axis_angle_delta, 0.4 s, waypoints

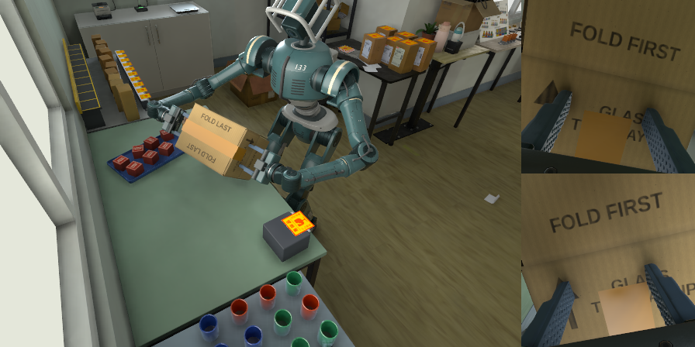R 523 -168 180, -15 98 -12, -67 -1 74, 70. L 499 125 184, -6 -99 -9, 66 3 -75, 70. Base. Camera 1127 739 880, -56 -49 -66, -67 74 1

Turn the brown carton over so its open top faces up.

right position: 0.5 1.8 -0.4; rotation: 0.11 0.99 -0.01 17.7; gripper: 7.0
left position: 0.0 0.5 -0.7; rotation: -0.13 0.95 0.28 18.4; gripper: 7.0
base: 0.0 0.0 0.0
